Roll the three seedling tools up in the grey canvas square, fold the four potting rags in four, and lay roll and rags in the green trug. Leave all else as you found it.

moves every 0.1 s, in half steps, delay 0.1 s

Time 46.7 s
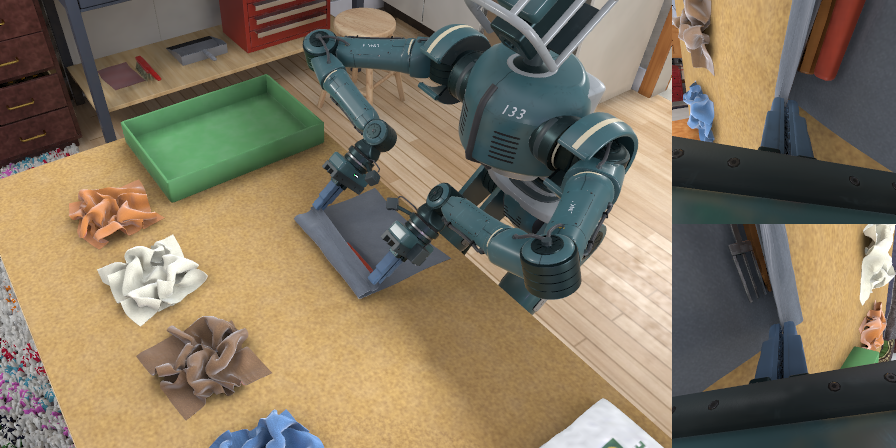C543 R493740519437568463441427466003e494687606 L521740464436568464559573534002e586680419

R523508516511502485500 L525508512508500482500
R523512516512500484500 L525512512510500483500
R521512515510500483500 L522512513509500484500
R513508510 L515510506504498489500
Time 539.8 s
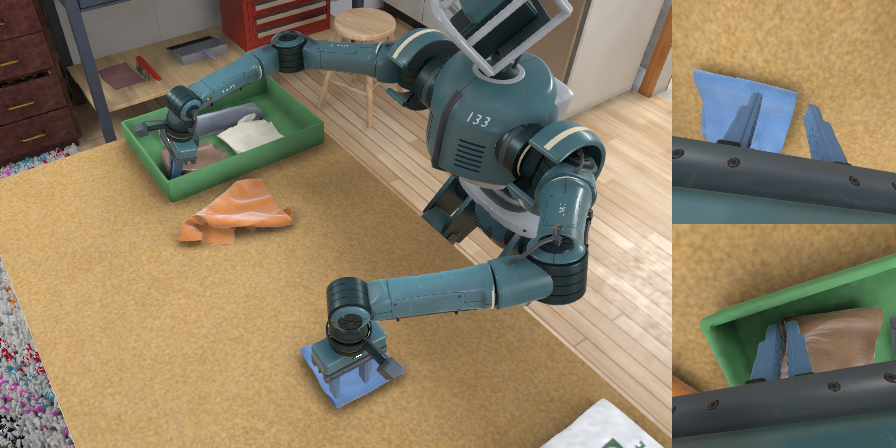C543 R404740548473596504451483585013e475683596 L506728395503600501413503450046e580664403

hold
hold
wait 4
R500494498
R502486498
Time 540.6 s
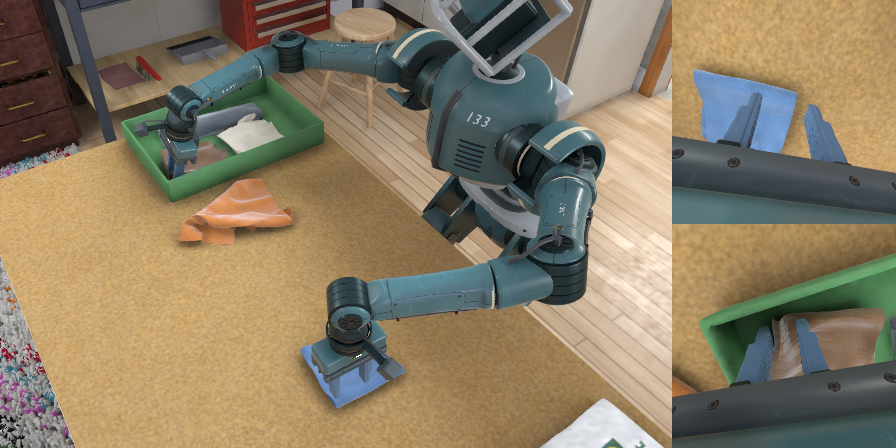C543 R404740548473596504451483585026e475683596 L506728395503600501413503450046e580664403

R504476496
R502472498498500498500
R498470502496500496500
R494468508492500492500
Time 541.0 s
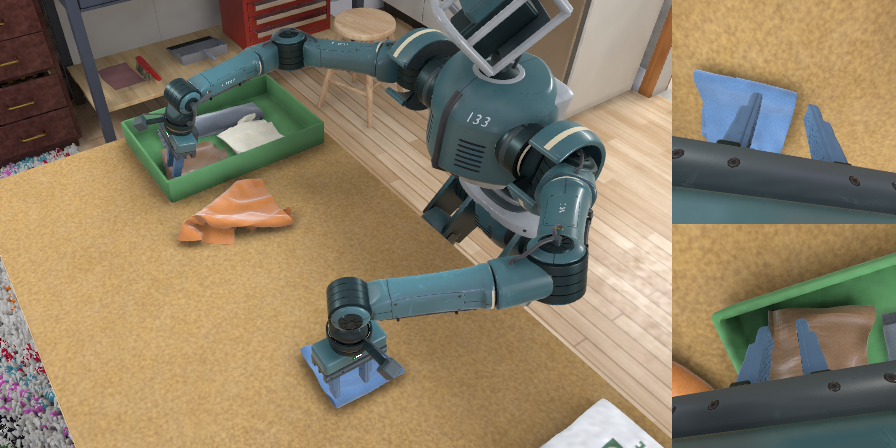C543 R404734548475597503451485586026e475681596 L506728395503600501413503450046e580664403

R486462516490500492500
R479460521490500492500
R475454527490500492500
R475458527492500492500
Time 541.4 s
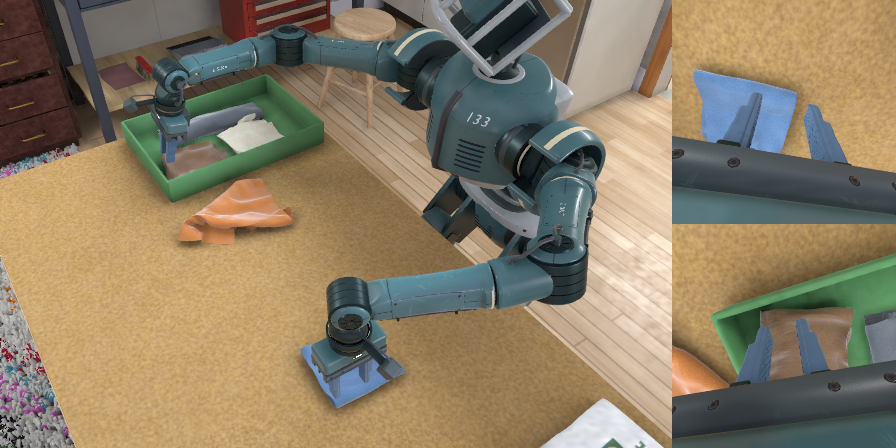C543 R400725553481598496450494586026e474678595 L506728395503600501413503450046e580664403

R486476516
R496494504
R500500500
hold
L498502512
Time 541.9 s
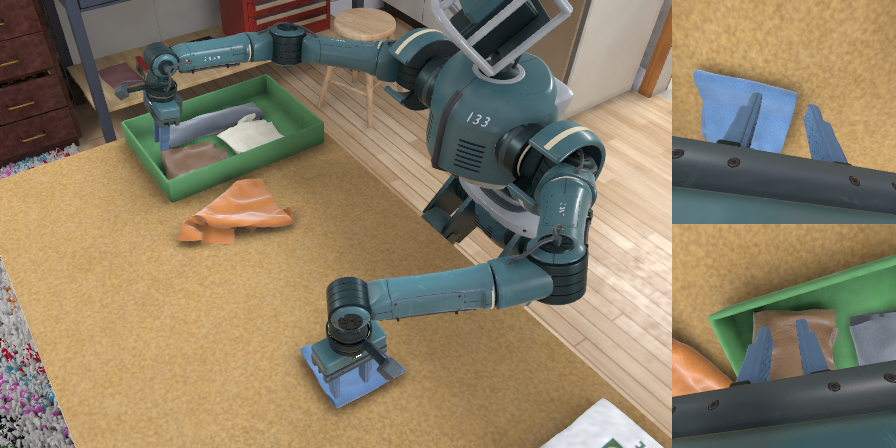C543 R398722555483598494450497586026e474677593 L506728395503600501413503450046e580664403

L495508544
L490514574500500502500
L490520580498500504500
L492522572
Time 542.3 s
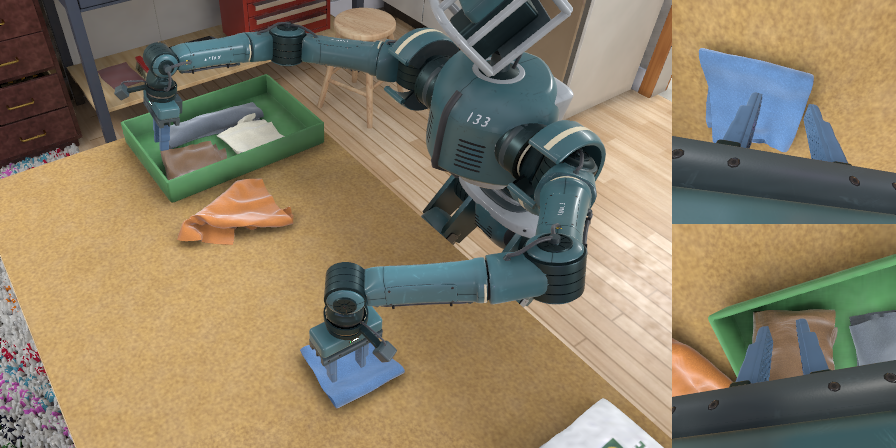C543 R398722555483598494450497586026e474677593 L505730406502600501413502450046e579664403

L494524560500500502500
L494526552500500502500
L497530542
L499532536
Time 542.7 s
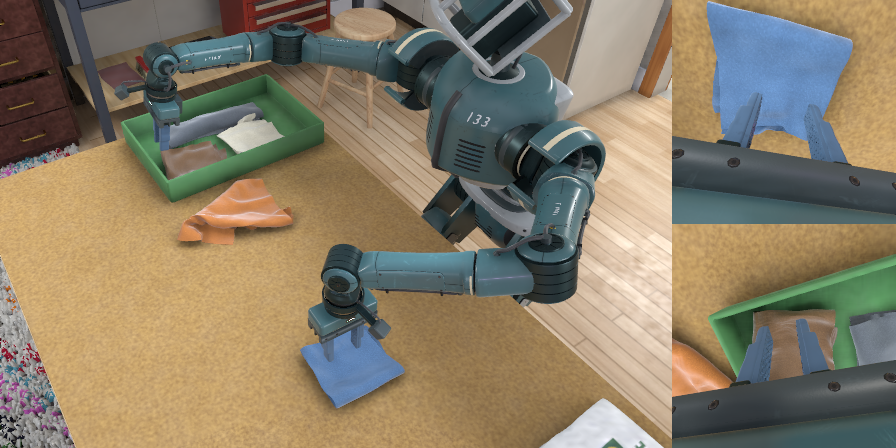C543 R398722555483598494450496586026e474677593 L503736419500600500413500450046e577665404

L501534526500500500500
L501534518
L502534510
L500528502
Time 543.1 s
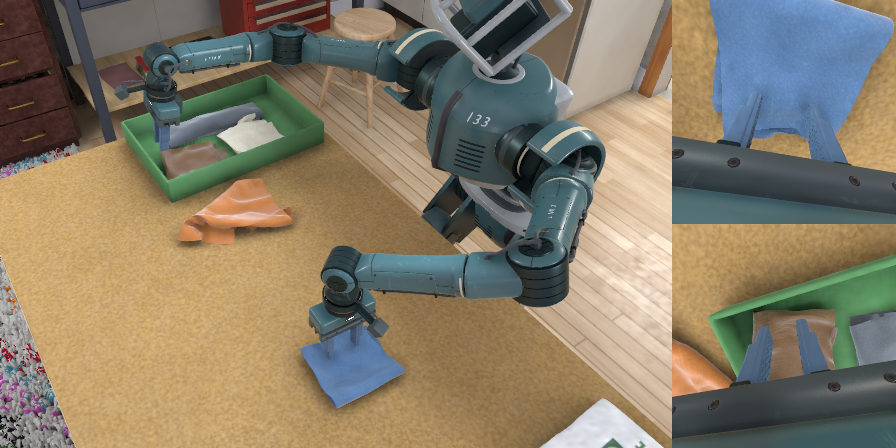C543 R398722555483598494450496586026e474677593 L504743424500600500413500450046e574668404

L500518498
L500510500
hold
L498502500
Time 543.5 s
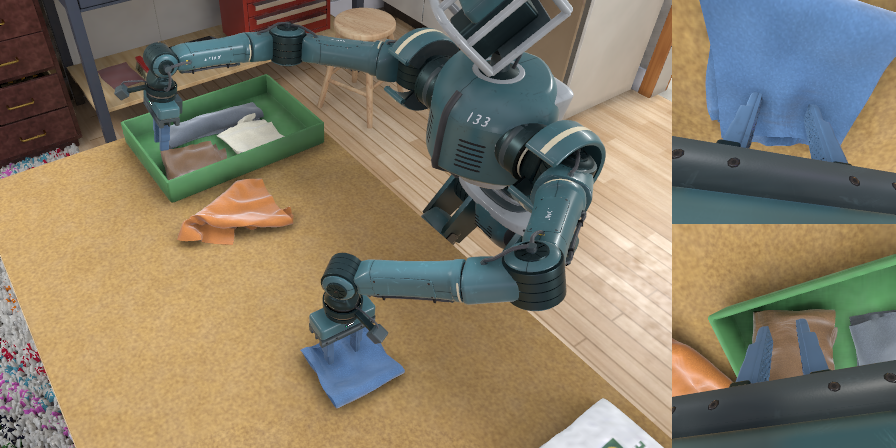C543 R398722555483598494450496586026e474677593 L504747424500600500413500450046e574670404

hold
L500502500
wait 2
L500504500
hold
L498504502
L496504506
L494504512
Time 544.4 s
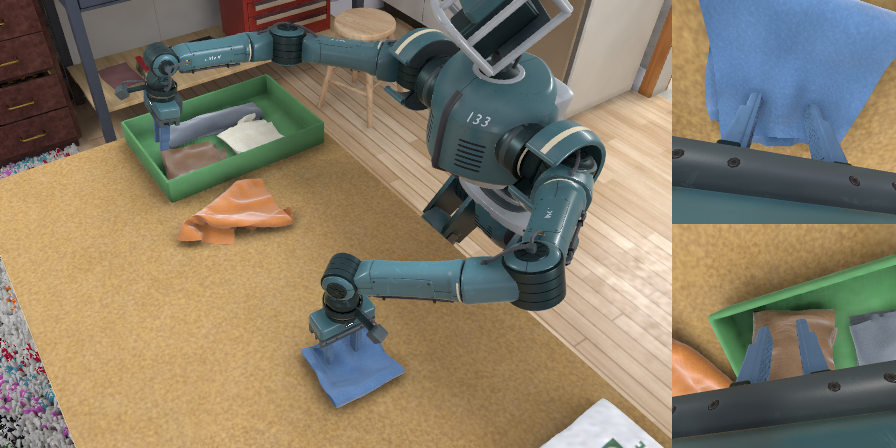C543 R398722555483598494450496586026e474677593 L503747424500600500413500450046e573670404

L491504518e486494508
L489504524
L489504526
L493506518
